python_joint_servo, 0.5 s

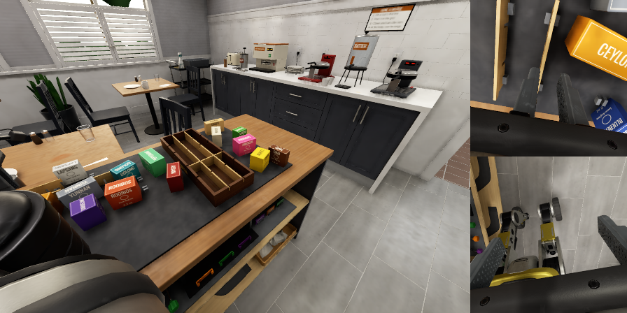R joints 118 55 -88 130 -61 98 -102, 291 -179 266, 0 0 -100, 0 -100 0, 110. L joints 89 117 -93 47 93 -88 -84, 14 774 118, 0 0 -100, -25 -97 0, 22. Torso joints 442. Base. Head 35 35. Camera 112 51 471, 66 47 -58, 58 -81 0
right.servo_j([2.061, 0.954, -1.535, 2.277, -1.067, 1.709, -1.777])
right.gripper.move(0.110)
left.servo_j([1.547, 2.038, -1.617, 0.819, 1.628, -1.528, -1.473])
left.gripper.move(0.022)
torso.move(0.442)
base.move(0.000, 0.000, 0.000)
head.move(0.618, 0.619)

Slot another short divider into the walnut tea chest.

right.servo_j([2.061, 0.955, -1.535, 2.277, -1.067, 1.709, -1.778])
left.servo_j([1.694, 1.988, -1.845, 0.695, 1.666, -1.427, -1.545])
